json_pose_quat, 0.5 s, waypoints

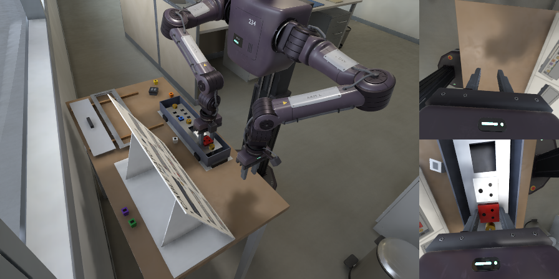R 362 109 55, 0 0 -100, -100 0 0, 44. L 349 368 94, 0 0 -100, 100 0 0, 38. Base. Camera 841 774 830, -43 -58 -69, -83 55 6
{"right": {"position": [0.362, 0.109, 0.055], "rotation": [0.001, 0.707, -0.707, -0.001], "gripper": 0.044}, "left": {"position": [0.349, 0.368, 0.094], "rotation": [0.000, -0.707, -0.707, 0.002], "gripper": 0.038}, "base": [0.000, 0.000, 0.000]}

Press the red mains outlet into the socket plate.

{"right": {"position": [0.362, 0.109, 0.057], "rotation": [0.002, 0.707, -0.707, 0.001], "gripper": 0.062}, "left": {"position": [0.348, 0.368, 0.094], "rotation": [0.002, -0.707, -0.707, -0.002]}}
